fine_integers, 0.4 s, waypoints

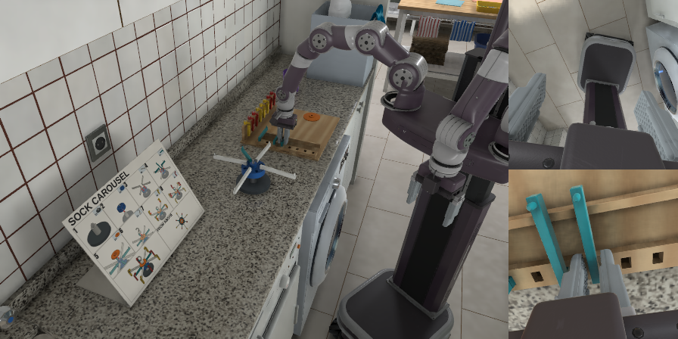R 218 -592 40, 1 0 -100, -50 86 0, 17. L 383 155 280, 0 0 -100, 0 -100 0, 94. Base. Camera 1200 506 971, -48 -64 -59, -80 60 0
21810,-59228,4016,-8175,30263,-11,1672,38314,15545,28013,-31404,4,14,9400,0,0,0

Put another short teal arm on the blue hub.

21849,-59208,3977,-8179,30269,-20,0,38332,15580,27999,-31411,2,22,9400,6,9,2
